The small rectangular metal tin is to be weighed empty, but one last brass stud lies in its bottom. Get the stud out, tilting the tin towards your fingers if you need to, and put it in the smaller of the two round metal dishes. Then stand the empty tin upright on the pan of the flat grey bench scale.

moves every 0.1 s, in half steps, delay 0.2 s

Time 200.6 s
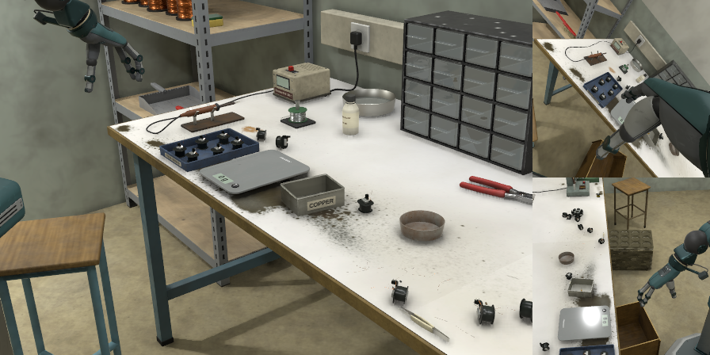C523 R412596615499600500571500570096t515488623i521606624m504606625e335516532

hold
Rm500498500
Ri498500500m500481499
Ri496500500m500456485
Ri495500500m501446462
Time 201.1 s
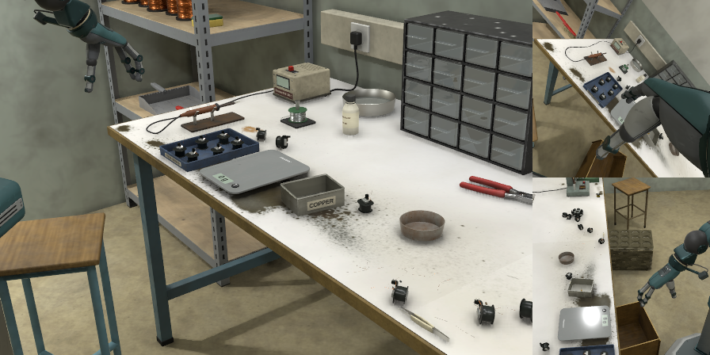C523 R412596615499600500571500570096t515488623i521606624m504604625e335516532

Rm502460457
Ri498500500m502483470
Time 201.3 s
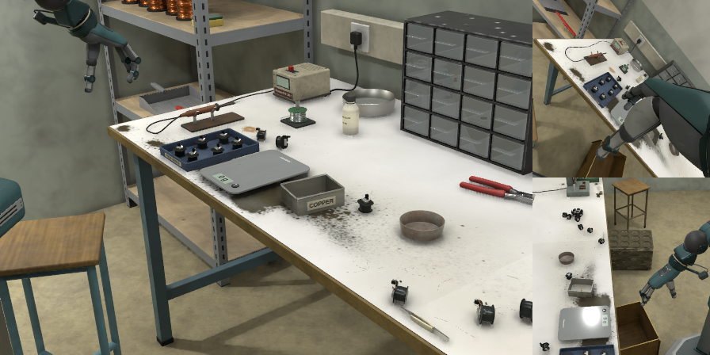C523 R412596615499600500571500570085t515488623i518605624m504571617e335516532

Rm501496488
Rm500499494
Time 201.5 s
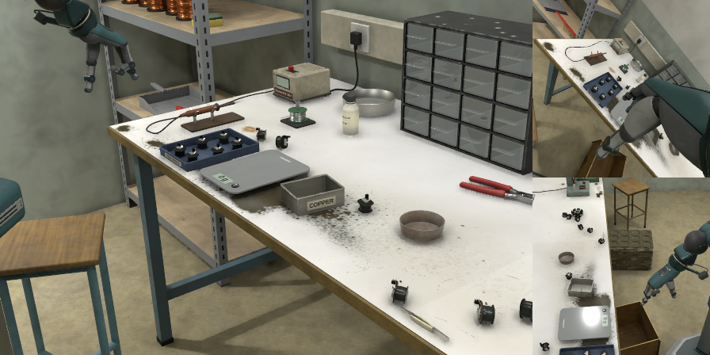C523 R412596615499600500571500570072t515488623i516604624m505545585e335516532

Rt500501500i500499500m500500495
R512504497500502500500t500512501i500489501
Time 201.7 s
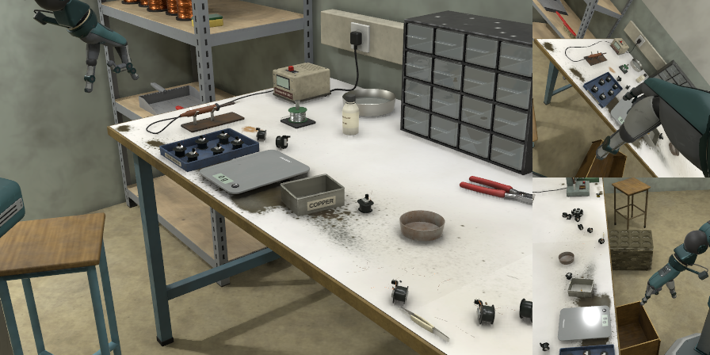C523 R412596615499600500571500570072t515488623i516605624m506544579e335516532

R528508494500508500500t500513501i500487501
R554516490500512500500t500514501i500485501
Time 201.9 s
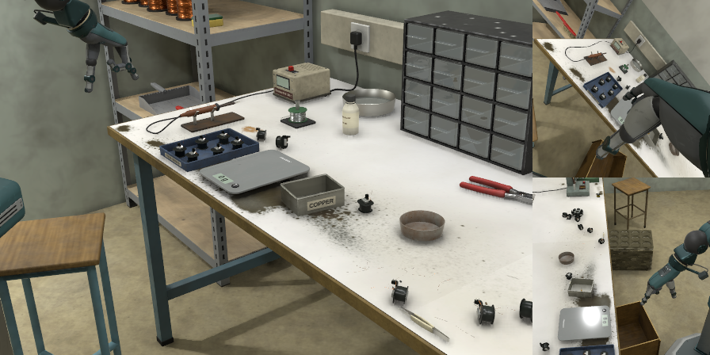C523 R413596615499600500571500570069t515489623i516604624m506543575e335516532

R578522484500518500500t500513500i500486500
R595528479500520500500t500513500i500487500
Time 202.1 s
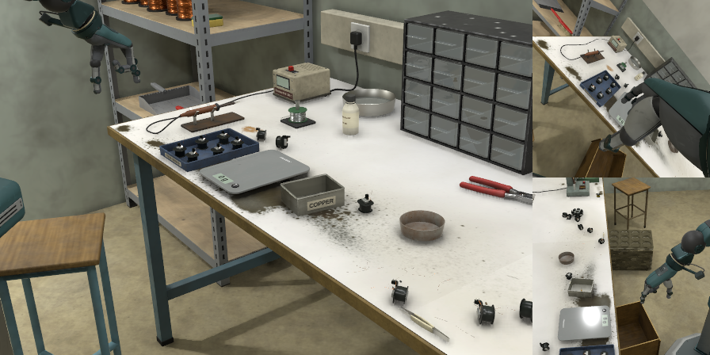C523 R416597614499600500574500567054t515499624i516593625m506544574e337516534

R604530475500520500500t500513500i500488500
R608530473500520500500t500511500i500488500
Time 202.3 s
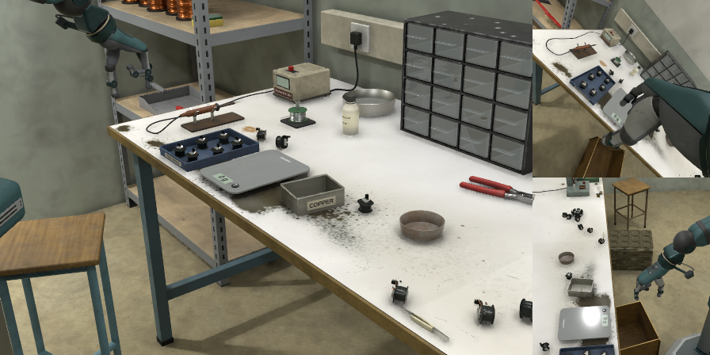C523 R425600613499600500579501562041t515507624i516584625m506544574e340515539

R608530473499520498500t500509500i500488500
R607530471499518498500t500509500i500488500
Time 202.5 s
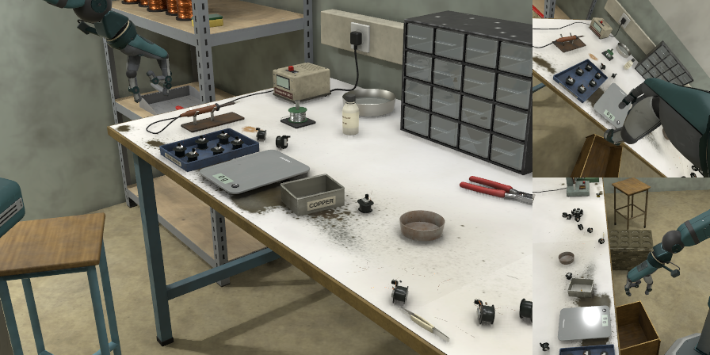C523 R437603610498600500583501556030t515515625i516576625m506544574e347515544

R607530471499516498500t500509500i500495500
R610532472499516498500t500510500i500495500
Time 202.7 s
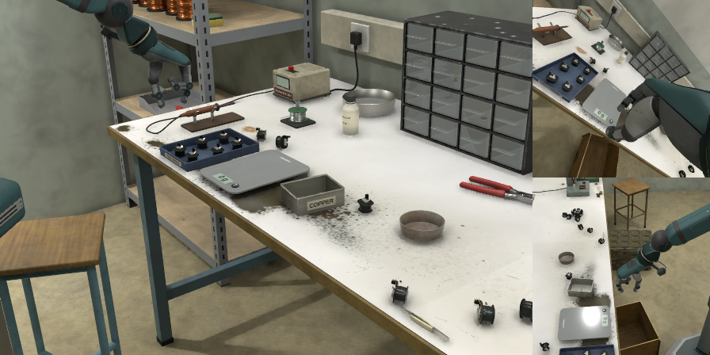C523 R448607608498600500587502550021t515521625i516569625m506543574e355515549

R608532473499514498500t500504499i500494499
R607530471499514498500t501513496i502483495m500500497
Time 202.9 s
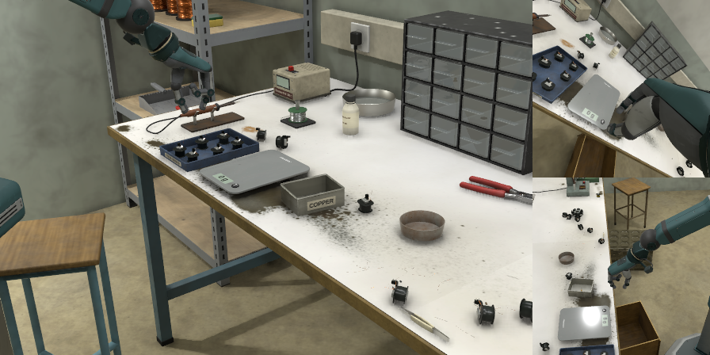C523 R459610606498600500590502545013t515526625i516565626m506543574e363517553

R606530472499512498500t500504499i500496499m500501500
R606530474499512498500t501510497i501493497m500500498
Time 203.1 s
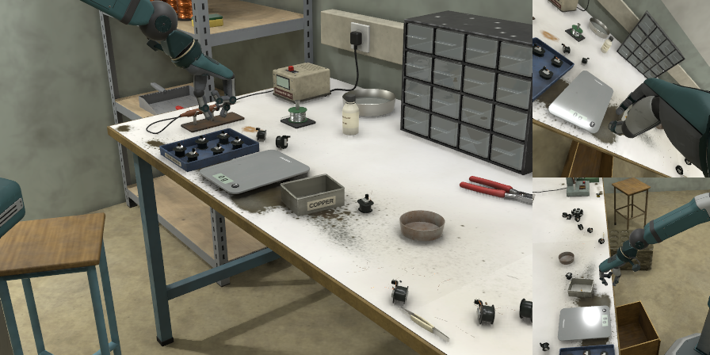C523 R471614603498600500592502540007t515530624i516560625m506543574e373519556

R606530474499510498500t499496501i499505502m500500502
R606530474499510498500t500503499i500498499m500500499
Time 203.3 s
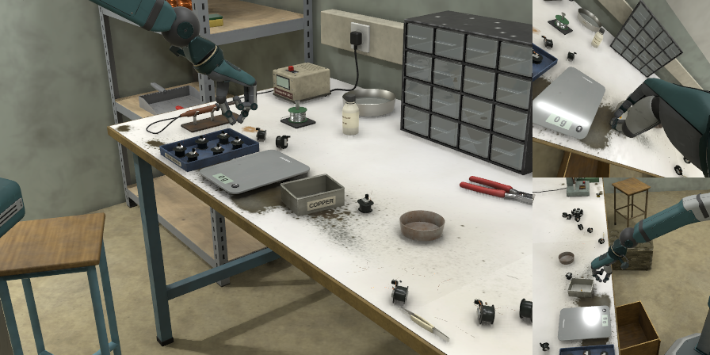C523 R482617600497600499593503536000t516536623i517554623m506544573e382523558

R606530474501510497500t499496502i499505502m500500501
R599528477501508497500t500496502i499507502m500500501
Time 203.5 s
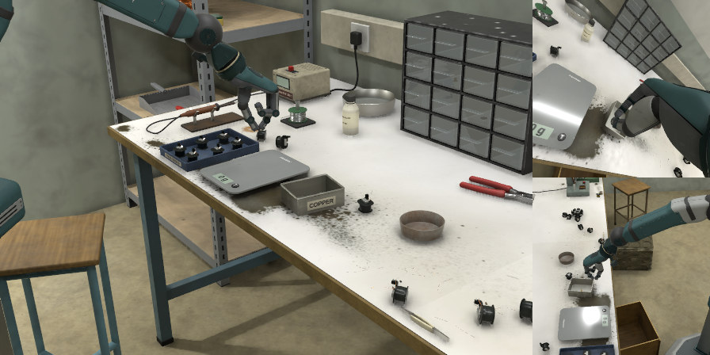C523 R493620598497600499595503532000t516536622i516555623m506544573e390528560

R589526479499506498500
R571520483499506498500
